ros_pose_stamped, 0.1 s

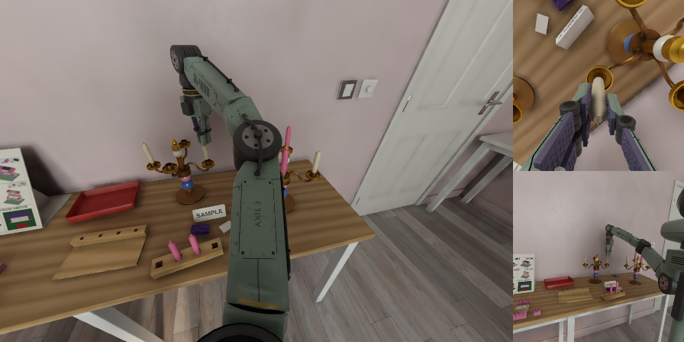R 848 46 283, 0 0 -100, 69 72 0, 16. Base. Camera 241 -19 562, 79 -18 -59, -22 -98 0
pose: {position: {x: 0.8480, y: 0.0455, z: 0.2828}, orientation: {x: -0.371, y: -0.929, z: 0.000, w: 0.000}}
gripper: {position: 0.0162}
base: {forward: 0.0000, left: 0.0000, turn_left: 0.000}

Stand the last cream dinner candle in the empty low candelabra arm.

pose: {position: {x: 0.8506, y: 0.0434, z: 0.2773}, orientation: {x: -0.371, y: -0.929, z: -0.007, w: 0.001}}
gripper: {position: 0.0122}
base: {forward: 0.0001, left: -0.0002, turn_left: 0.000}
